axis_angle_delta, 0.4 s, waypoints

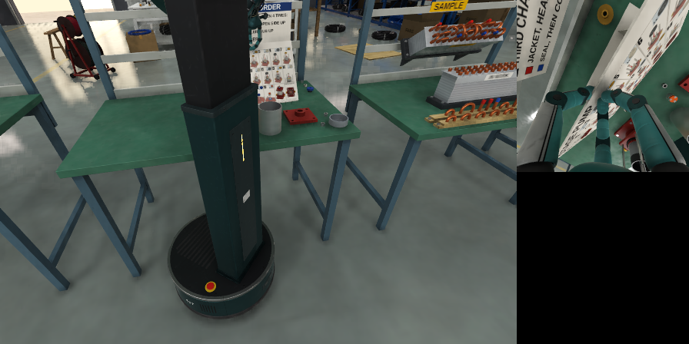R 142 -613 1035, 11 -13 -99, -66 73 -17, 6, tips 0 -21 153, 5 3 151, -6 3 151. Base. Camera -572 575 1328, 40 -68 -62, -87 -49 -3

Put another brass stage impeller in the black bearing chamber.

position: 12.1 11.0 -0.1; rotation: -0.36 -0.87 -0.33 0.5; gripper: 0.0; thumb: 0.0 1.2 -0.5; index: -1.1 -0.7 -0.8; middle: 1.2 -0.7 -0.8
base: 0.0 0.0 0.0
